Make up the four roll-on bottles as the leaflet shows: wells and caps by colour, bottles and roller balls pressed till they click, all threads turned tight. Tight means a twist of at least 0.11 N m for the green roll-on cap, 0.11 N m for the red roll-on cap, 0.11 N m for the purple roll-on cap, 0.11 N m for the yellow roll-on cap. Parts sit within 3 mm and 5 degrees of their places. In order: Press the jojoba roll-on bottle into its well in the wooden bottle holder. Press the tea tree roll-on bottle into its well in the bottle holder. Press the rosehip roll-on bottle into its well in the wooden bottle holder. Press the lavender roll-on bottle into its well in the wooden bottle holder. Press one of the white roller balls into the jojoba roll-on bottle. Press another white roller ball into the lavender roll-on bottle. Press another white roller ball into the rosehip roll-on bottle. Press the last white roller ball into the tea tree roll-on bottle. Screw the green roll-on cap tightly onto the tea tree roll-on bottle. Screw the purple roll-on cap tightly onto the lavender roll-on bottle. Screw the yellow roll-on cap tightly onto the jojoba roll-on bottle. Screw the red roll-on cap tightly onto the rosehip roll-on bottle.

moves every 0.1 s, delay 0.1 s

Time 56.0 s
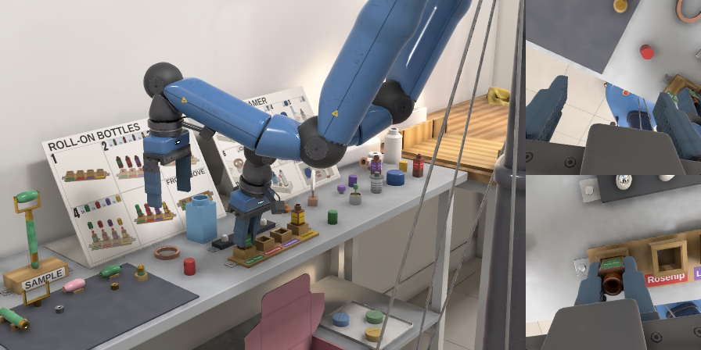C517 R483656620482597517568500573023e566581638 L448617586500600500545500589094e521584566

R500503500
R500501500
R500500500
hold
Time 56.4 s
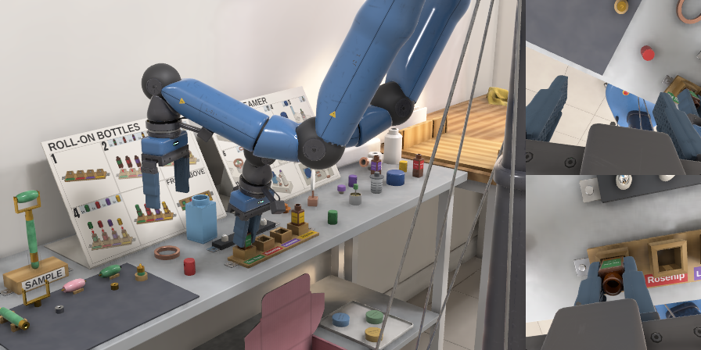C517 R483656620482597517568500574023e567582638 L447617585500600500545500589094e521584566

hold
R500500499500501500533
hold
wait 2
R500500500500500500500
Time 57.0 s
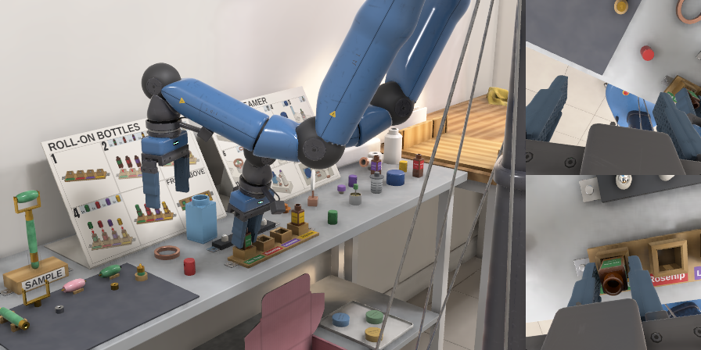C517 R483656619482597517568500573047e567582638 L447617585500600500545500589094e521584566

hold
hold
hold
R500497500
R500491500
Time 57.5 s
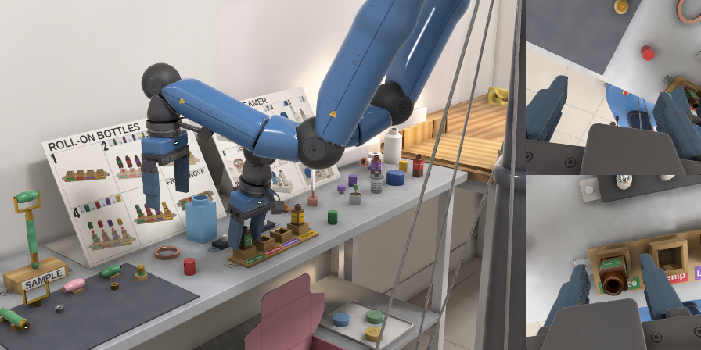C517 R483656620482597517568500573056e567582638 L447617585500600500545500589094e521584566

R501482500
R502472501
R506465506
R513465516500500499500
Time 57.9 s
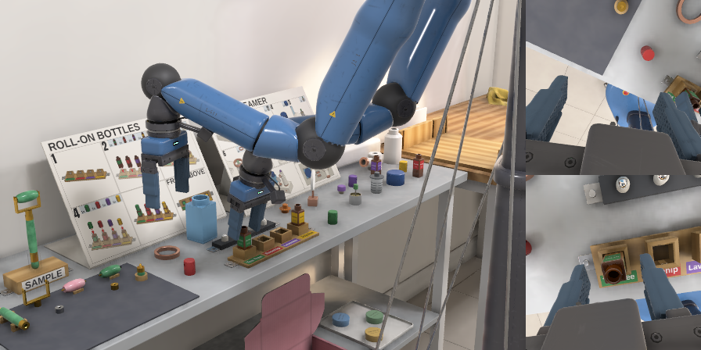C517 R484646620482597517568500573056e570583640 L447617585500600500545500589094e521584566

R521470525499501498500
R530476535499501498500
R536482541499501498500
R538488544499501497500
